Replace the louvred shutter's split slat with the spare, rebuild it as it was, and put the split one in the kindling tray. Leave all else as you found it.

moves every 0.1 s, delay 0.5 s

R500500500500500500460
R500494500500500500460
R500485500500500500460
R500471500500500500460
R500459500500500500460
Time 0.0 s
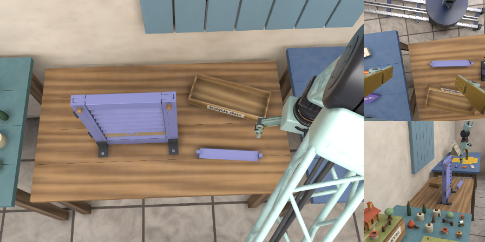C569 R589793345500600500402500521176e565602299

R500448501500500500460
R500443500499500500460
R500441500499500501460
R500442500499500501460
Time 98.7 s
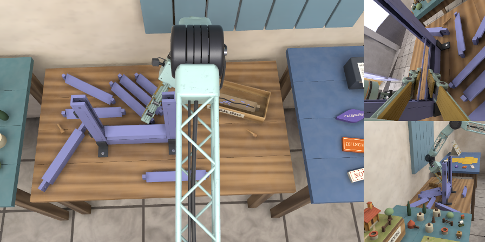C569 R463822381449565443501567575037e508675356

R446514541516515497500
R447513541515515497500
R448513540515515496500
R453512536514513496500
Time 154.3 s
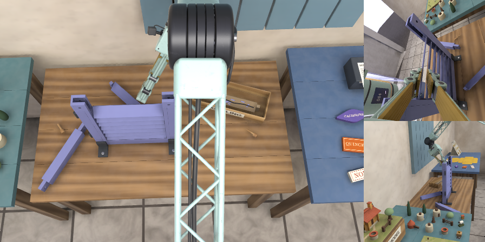C569 R469775379450561439500571571016e511646344

R493564526502522500500
R494563526503522500500
R494561526503522499500
R496555523503520499500
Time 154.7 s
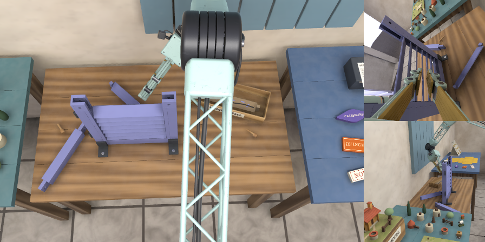C569 R467796389438560450516572568016e517661351

R497546520503518498500
R497533515503514498500
R498521509502510499500
R499511505
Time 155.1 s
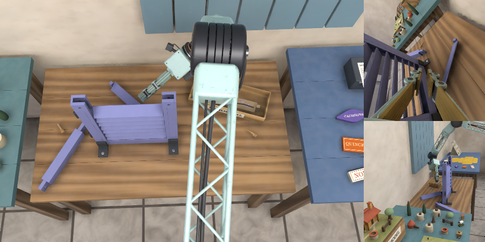C569 R463825401425560471535573559016e522678356

hold
hold
hold
R493506499
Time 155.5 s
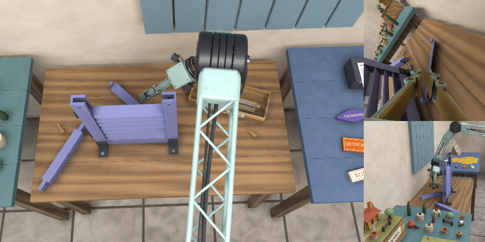C569 R462839407422560485545572553016e523687358

R486513498
R480519498
R480519498
R483515498
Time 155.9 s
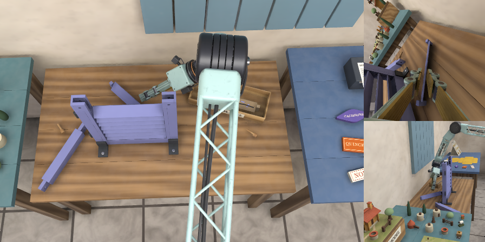C569 R462840408421561488547571552016e524687358

R487512498
R493507499
hold
hold
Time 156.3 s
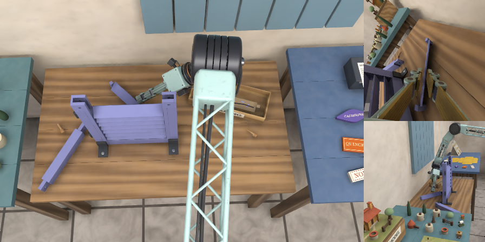C569 R456846407422561487547571552016e518692360

hold
hold
R500500500500501500484
hold
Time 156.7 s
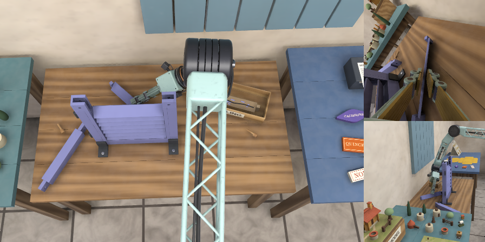C569 R452850406422561487547571552016e516695360

hold
hold
hold
hold
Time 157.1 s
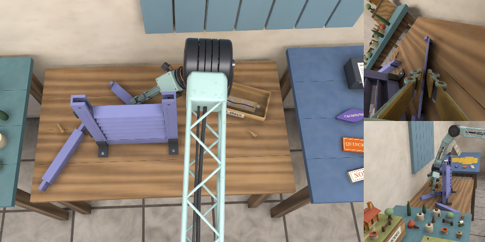C569 R452850406422561488547571552016e516695360

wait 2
R500489500
R500477500500499499500
R501461499501497499500
R501451496502495499500
R503442492503490498500
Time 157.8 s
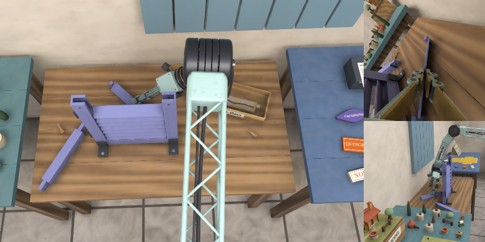C569 R452850406422561488547571552005e516695360

R504437488504485497500
R505435487504482497500
R505435486504481497500
R504435486504481497500
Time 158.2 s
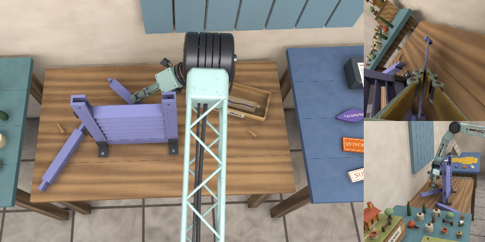C569 R452833405423562488547569556005e516681357

R504435487504481497500
R504435487504481497500
R505436486504481497500
R505436486505482497500
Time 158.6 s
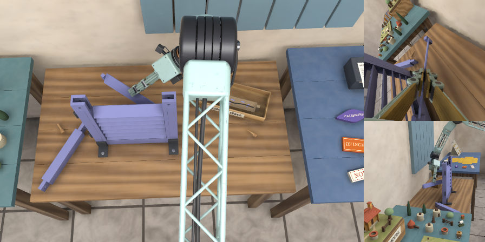C569 R454810401429567479538562569005e513658350

R505435486505482497500
R504435487504482497500
R504436485503484497500
R503439478498495499500
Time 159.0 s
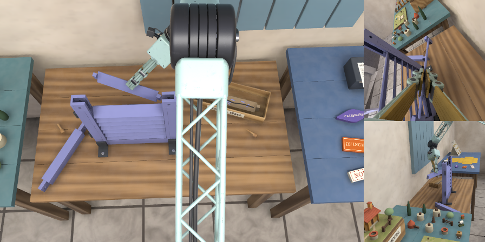C569 R457781395440573468520553583005e509638340

R502445469494505501500
R502457463496502502500
R502470460499494502500
R502489464501489500500
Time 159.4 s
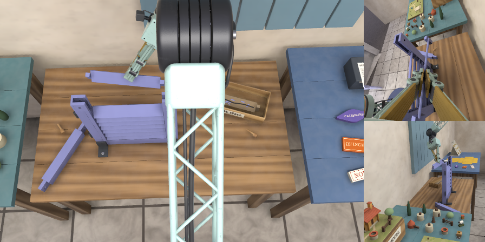C569 R458758390450578463506546589005e505620327

R503505471501488499500
R501514483500491499500
R500516493
R500511499
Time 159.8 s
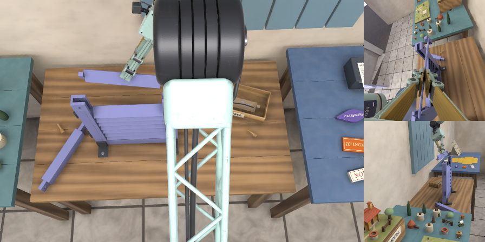C569 R459739376448577463506547588005e506603313

hold
R500500500501500500500
hold
hold
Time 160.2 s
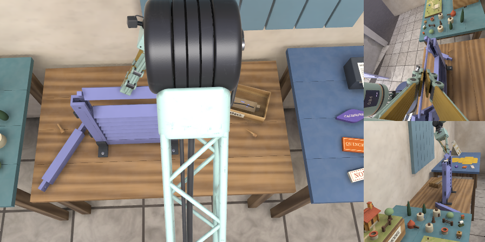C569 R460744367453578458497546589005e504602312

R500503500
R500505500500500499500
R498505500
R497503500500500500500
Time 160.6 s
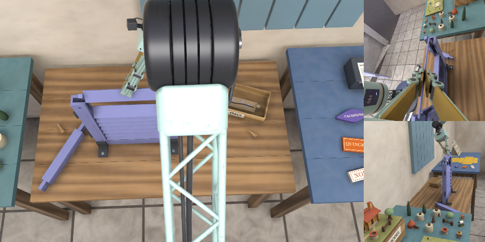C569 R460744368453578458497545589005e504603312

R498504499500500502500
R501506498499500503500
R502505498497500502500
R502504500493500501500
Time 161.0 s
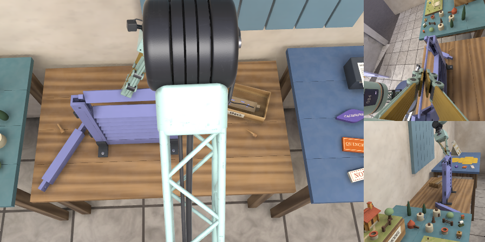C569 R459746368454578458497545589005e504603313

R501506503488500500500
R500510505483500499500
R500514506481500500500
R500516506483500501500
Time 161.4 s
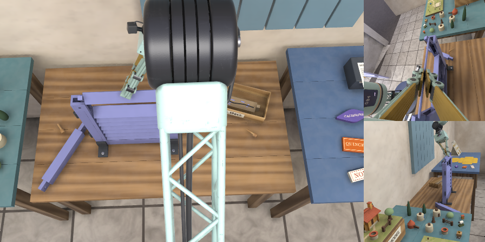C569 R459748367452577457496547588005e504605315

R501511504489500501500
R500505501
hold
hold
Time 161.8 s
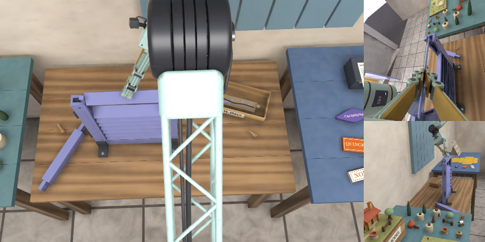C569 R459751369454567442497563577005e503619327

R500508501
R500517501
R500526500499500500500
R500528500
